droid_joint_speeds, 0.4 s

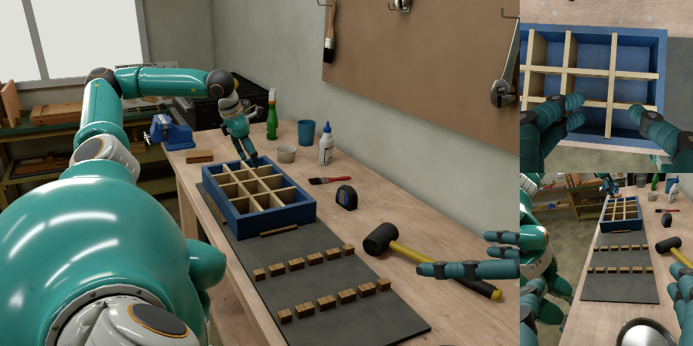R joints 63 60 -8 76 129 -106 40, 461 -241 306, -17 87 -46, 99 13 -11, 126, tips 0 -75 146, 12 74 147, -12 74 147. L joints 126 110 -108 122 -87 75 -55, 406 420 202, 34 7 -94, 2 -100 -7, 45, tips 0 32 145, 12 -30 146, -12 -30 146. Torso joints 478. Base. Camera 45 -535 637, 34 84 -43, 92 -38 -1

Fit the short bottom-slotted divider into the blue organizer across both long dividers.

done
